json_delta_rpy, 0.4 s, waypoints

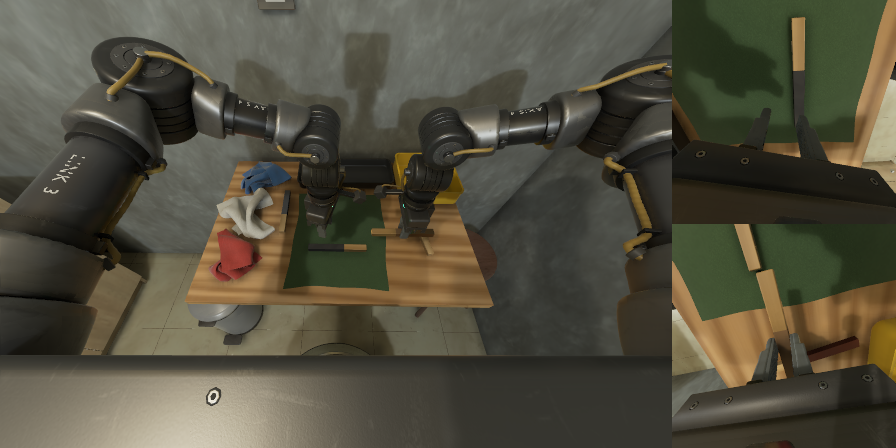R 468 -185 76, 0 0 -100, 100 -1 0, 19. L 479 29 78, 0 0 -100, -95 31 0, 37. Base. Head 0 55. Camera 123 0 602, 57 0 -82, 0 -100 0

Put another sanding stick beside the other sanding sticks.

{"right": {"position": {"x": 0.7, "y": 16.8, "z": 0.1}, "grip": 0.00}, "left": {"position": {"x": 25.3, "y": 30.4, "z": 2.2}, "rotation": {"roll": 0.0, "pitch": 0.0, "yaw": -16.3}}}
